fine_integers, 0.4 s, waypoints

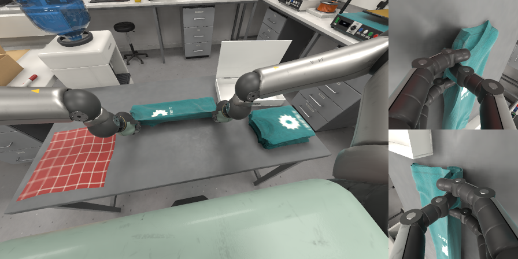R 533 -204 833, 62 -1 -79, -79 -1 -62, 0, tips 0 -4 142, 23 -11 140, 0 11 148, -23 -3 143. L 534 202 838, 62 0 -78, 78 0 62, 0, tips 0 3 144, 23 12 140, 0 -14 149, -23 0 144. Base. Head -10 55. Camera 125 -12 1317, 56 -10 -82, -17 -98 0
53335,-20430,83320,-18465,18352,-6430,0,0,-402,14209,2303,-1130,14029,0,1139,14795,-2303,-253,14287,53439,20218,83835,18312,18383,6360,0,0,348,14383,2303,1153,14047,0,-1385,14861,-2303,-20,14441,0,0,0,-1744,9606

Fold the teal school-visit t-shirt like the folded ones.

51016,-20475,81544,-18296,18167,-6643,0,0,1307,13149,2303,-1197,13946,0,-770,13985,-2303,-801,13985,50973,20278,81880,18085,18164,6576,0,0,-1847,12991,2303,1176,14035,0,692,14015,-2303,835,14050,1,8,-1,-1745,9606
